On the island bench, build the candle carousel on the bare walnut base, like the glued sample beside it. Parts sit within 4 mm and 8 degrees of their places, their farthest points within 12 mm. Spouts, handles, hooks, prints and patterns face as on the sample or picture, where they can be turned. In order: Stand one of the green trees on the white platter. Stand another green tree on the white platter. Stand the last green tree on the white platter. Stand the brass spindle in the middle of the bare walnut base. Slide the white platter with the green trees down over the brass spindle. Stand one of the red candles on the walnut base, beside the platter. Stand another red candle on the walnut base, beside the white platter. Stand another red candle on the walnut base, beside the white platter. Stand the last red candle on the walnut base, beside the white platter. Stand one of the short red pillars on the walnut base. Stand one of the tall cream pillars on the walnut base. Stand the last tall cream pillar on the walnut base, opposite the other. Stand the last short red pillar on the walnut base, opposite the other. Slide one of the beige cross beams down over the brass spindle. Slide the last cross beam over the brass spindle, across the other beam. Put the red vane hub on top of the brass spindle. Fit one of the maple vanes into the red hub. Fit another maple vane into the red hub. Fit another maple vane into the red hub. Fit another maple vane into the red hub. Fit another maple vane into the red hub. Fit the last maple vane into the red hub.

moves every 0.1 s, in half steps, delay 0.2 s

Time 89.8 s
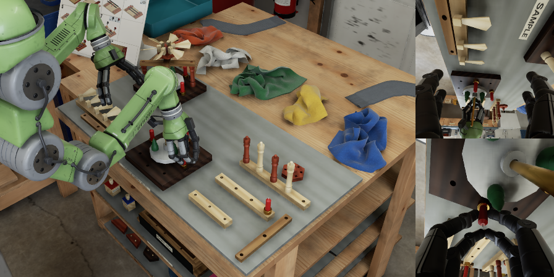C539 R483735514524596488537502593011t518484646i518512646m482506646r482493646e426690459 L430717574538587467566500575126t518574647i518426647m482426647r482574647e362679534

R498468499t500492500i500508500m500511500r500488500
R502454496t500491501i500509501m500513501r500488501
R518454484498498495500t500495501i500507501m500512501r500489501
R536462468497496492500t501500500
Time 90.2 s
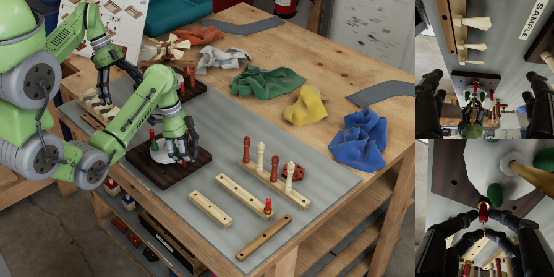C539 R483730514525596488537502593020t518480646i518516645m482511646r482487646e426688459 L430716574538587467566500575126t518574647i518426647m482426647r482574647e361679534

R561472450495492487500t501503500
R578482436493488482500m500502500
R589490428493486477500t500501500e501508474
R592494425494486478500r500499500e497506472
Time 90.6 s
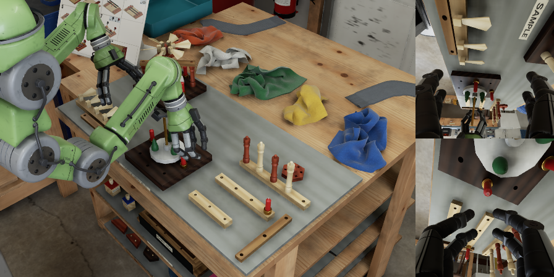C539 R490724508530595487534502594027t519477646i518521646m482520647r482479646e426687458 L430716574538587467566500575126t518574647i518426647m482426647r482574647e361679534

R592496425495488476500
R592498425495488476500
R592502425495486476500
R591504427495486476500
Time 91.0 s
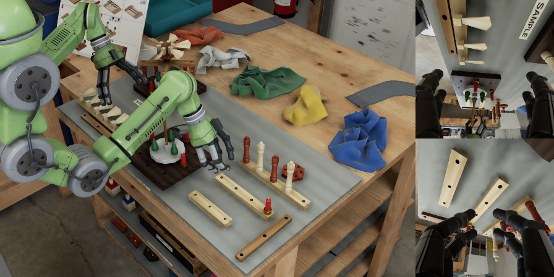C539 R510722493545589487526501597026t519478646i518521646m482522647r482479646e426689452 L430716574538587467566500575126t518574647i518426647m482426647r482574647e361679534

R584508432496486474500
R576512437498488475500
R559520450498490479500
R545526463499492487500
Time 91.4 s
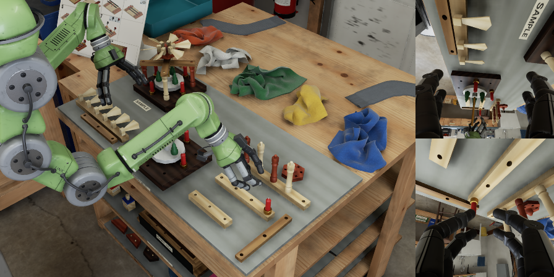C539 R529723479559580490516501599026t519478646i518521646m482522647r482478646e427692449 L430716574538587467566500575126t518574647i518426647m482426647r482574647e361679534

R524532480
R508534492
R500530500
R497526501501500498500
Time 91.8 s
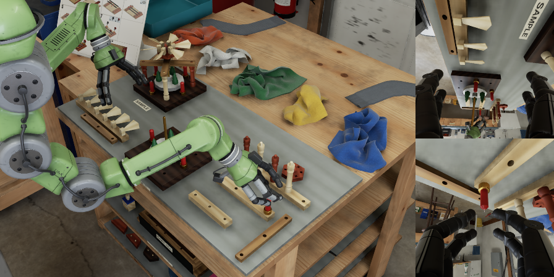C539 R539728471567574493511500599026t519478646i518521646m482522647r482478646e427693447 L430716574538587467566500575126t518574647i518426647m482426647r482574647e361679534

R498516499
R496510498
R498504499
R498502499
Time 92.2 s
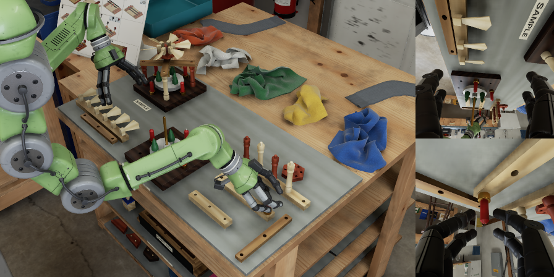C539 R540734471568573493511500599026t519478646i518521646m482522647r482478646e426694446 L430716574538587467566500575126t518574647i518426647m482426647r482574647e361679534

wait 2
Rt500502500i500498500m500497499r500502500
Rt500504500i500496500m500494499r500505500
Rt500504500m500495500
Rt500504500i500496500m500496500r500505500
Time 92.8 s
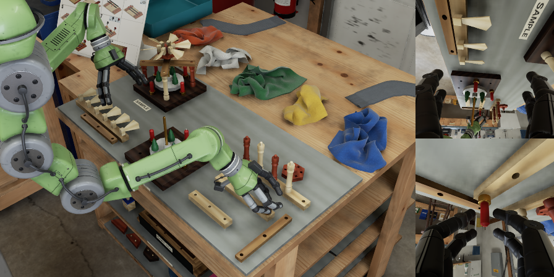C539 R540734471568573493511500599026t519479646i518521646m482521647r482479646e426694446 L430716574538587467566500575126t518574647i518426647m482426647r482574647e361679534

Rt500504500i500496500m500496500r500505500
Rt500504500i500496500m500495500r500505500
Rt500504500i500496500r500505500
Rt500504500i500496500m500496500r500505500
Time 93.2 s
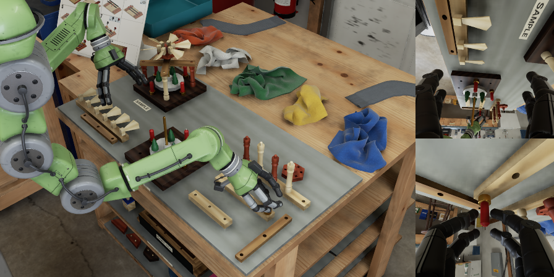C539 R540734471568573493511500599015t519485646i518515646m482515646r482485647e426694446 L430716574538587467566500575126t518574647i518426647m482426647r482574647e361679534

Rt500499500i500501500m500495500r500505500
Rt500499500i500501500r500505500
Rm500495500r500505500
Rm500495500r500505500
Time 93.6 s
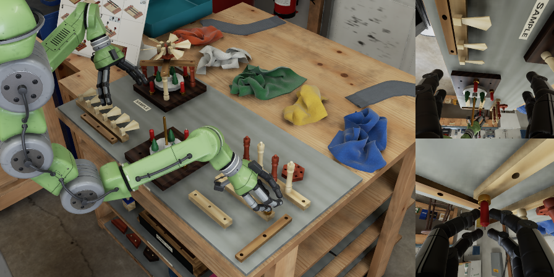C539 R540734471568573493511500599012t519487647i518514647m482511646r482490647e426694446 L430716574538587467566500575126t518574647i518426647m482426647r482574647e361679534

Rt500505499i500493498m500494498r500506498
Rt500515494i500479491m500481490r500520489
Rt500502500i500499500m500497500r500502500
Rt500509496i500487494m500485493r500515493
Rt500518491i500474486m500473484r500528484
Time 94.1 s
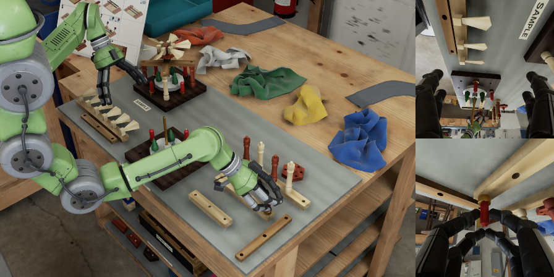C539 R540735471568573493511500599009t519488646i518513646m482506646r482495646e426694446 L430716574538587467566500575126t518574647i518426647m482426647r482574647e361679534

Rt500525485i500464477m500464474r500537473
hold
R498492499t500525486i500465479m500464475
R498486499t500524487
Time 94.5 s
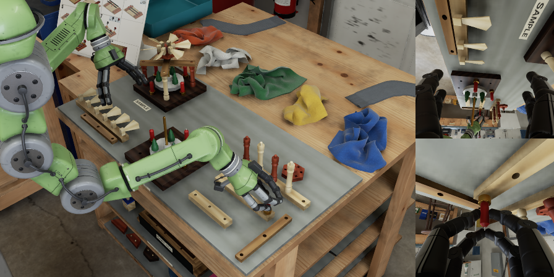C539 R540734471568573493511500599008t519489646i518512646m482505646r482496647e426694446 L430716574538587467566500575126t518574647i518426647m482426647r482574647e361679534

R498480499
R497474501
R493458510498496499500
R483446523500490500500
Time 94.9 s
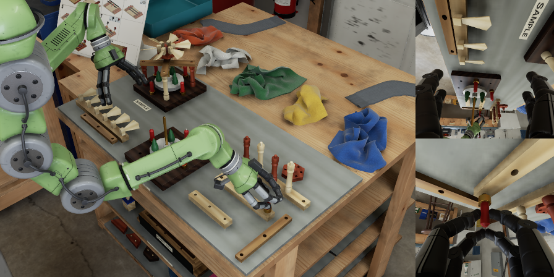C539 R540732471568573493511500599007t519489645i518512645m482505646r482496646e426694446 L430716574538587467566500575126t518574647i518426647m482426647r482574647e361679534

R463444545500482500500
R440452563500474500500
R420462572500470500500
R409472572500468500500
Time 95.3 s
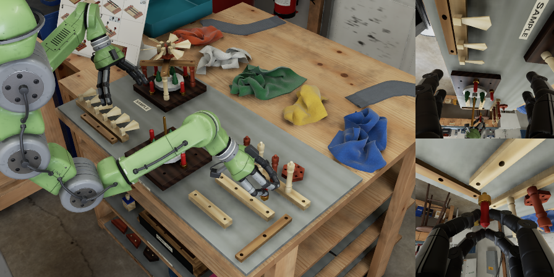C539 R534722478568573499502500600007t519489645i518512645m482505646r482496646e423693446 L430716574538587467566500575126t518574647i518426647m482426647r482574647e361679534

R402482568500466500500
R399490565502464501500
R397494560502464501500
R394496556500466500500
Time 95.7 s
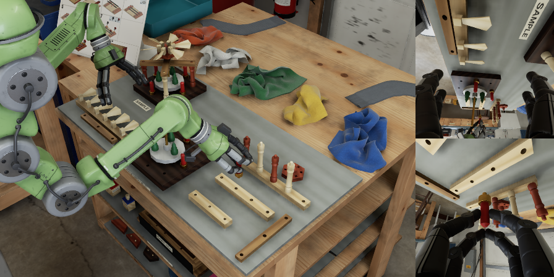C539 R518717491567573512482501598007t519489645i518512645m482505646r482496646e415693442 L430716574538587467566500575126t518574647i518426647m482426647r482574647e361679534

R391500555500466500500
R390504552502464501500
R390508548502464501500
R389510543499464502500
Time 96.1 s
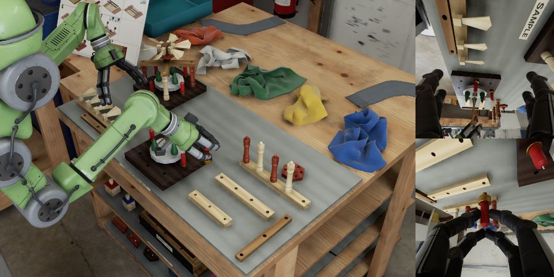C539 R497716504563573528459501591007t519489645i518512645m482505646r482496646e406692433 L430716574538587467566500575126t518574647i518426647m482426647r482574647e362679534

R389514539499464502500
R393520534502466501500
R404524525502466501500
R418528518502468501500
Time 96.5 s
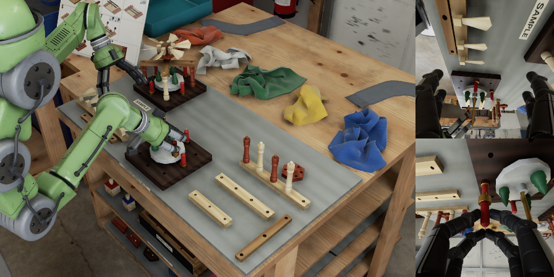C539 R471718514552573543435501576007t519489645i518512645m482505646r482496646e403690419 L430716574538587467566500575126t518574647i518426647m482426647r482574647e362679534

R439534510501476503500
R457538503501486503500
R478532501500492500500
R491522500
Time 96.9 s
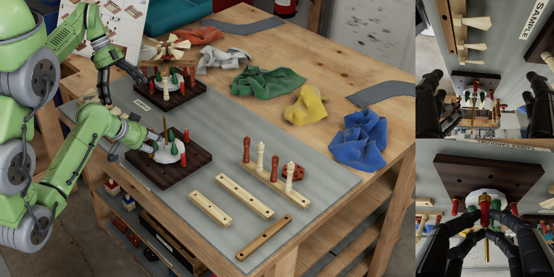C539 R457723518544573552423500564007t519489645i518512645m482505646r482496646e404689413 L430716574538587467566500575126t518574647i518426647m482426647r482574647e362679534

R498512499
hold
hold
hold
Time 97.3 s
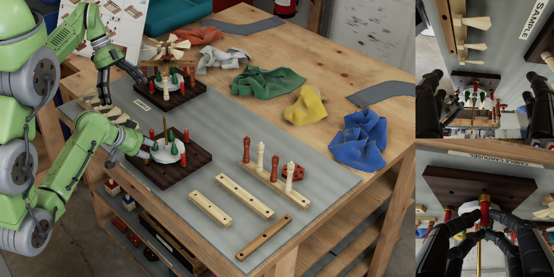C539 R454728518542573554421501561007t519489645i518512645m482505646r482496646e404689411 L430716574538587467566500575126t518574647i518426647m482426647r482574647e362679534

hold
R499502497
R499504497
R498508499
R498508499
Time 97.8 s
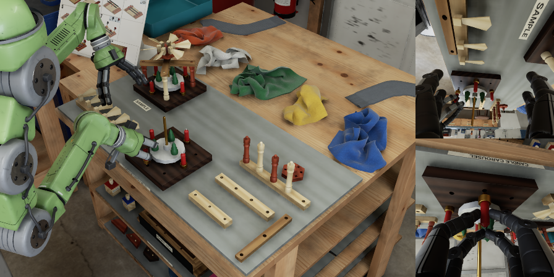C539 R454729518542573554421500561007t519489645i518512645m482505646r482496646e404689411 L430716574538587467566500575126t518574647i518426647m482426647r482574647e362679534

R499508497
R499508497
R497510497
R497512497
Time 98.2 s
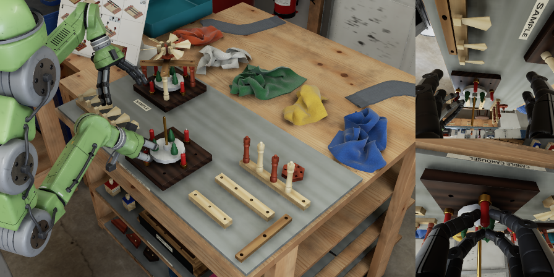C539 R454730518542573554421500561007t519489645i518512645m482505646r482496646e404689411 L430716574538587467566500575126t518574647i518426647m482426647r482574647e362679534

R499514497
R498514499
R498514499
R499514497
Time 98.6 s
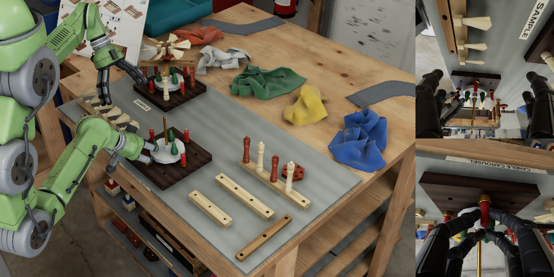C539 R454732518542573554421500561007t519489645i518512645m482505646r482496646e404689411 L430716574538587467566500575126t518574647i518426647m482426647r482574647e362679534

R499516497
R499516497
hold
hold
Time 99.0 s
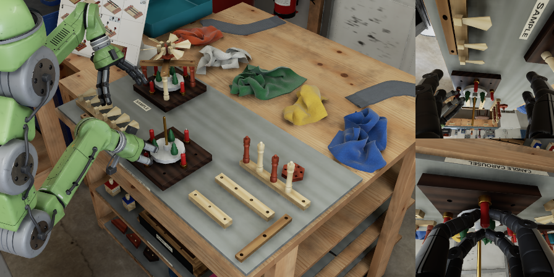C539 R454733518542573554421500561007t518489645i518512645m482505646r482496646e404689411 L430716574538587467566500575126t518574647i518426647m482426647r482574647e362679534

R499508497t500518491i500472486m500472483r500528482
R499500497500500500500t500506497i500490496m500490495r500510495
R498500499t500499500i500500501m500501500r500499500
R498500499t500499500i500501500m500501500r500499500
R499496497t500499500i500502500m500501500r500499500
